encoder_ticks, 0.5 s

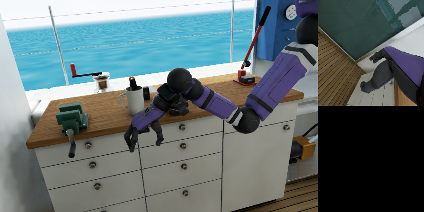R joints 2 34 101 -31 -94 22, 617 23 120, 7 -13 -99, 100 8 6, 73, tips 15 3 122, 24 92 122, 6 92 123, -9 32 78, -19 32 71. Torso joints 597. Camera 692 662 506, -19 -91 -37, -97 23 -8
2067,2431,3197,1695,977,2294,73,15,3,122,24,92,122,6,92,123,-9,32,78,-19,32,71,597

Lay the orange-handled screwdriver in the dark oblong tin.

2197,2398,3265,1697,1038,2043,47,15,16,122,24,83,123,7,83,123,-9,31,77,-17,32,70,597
